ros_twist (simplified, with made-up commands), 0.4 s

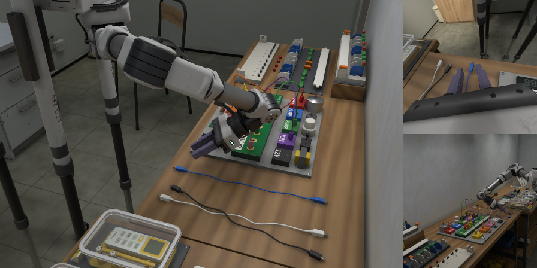R 532 -108 66, -77 -31 -55, -38 93 0, 30. Base. Camera 799 -908 677, -25 80 -55, 95 30 0

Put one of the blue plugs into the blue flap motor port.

twist: {linear: {x: -0.001, y: 0.000, z: -0.008}, angular: {x: 0.00, y: 0.00, z: 0.00}}
gripper: {position: 0.030}
cmd_vel: {linear: {x: 0.000, y: 0.000}, angular: {z: 0.000}}
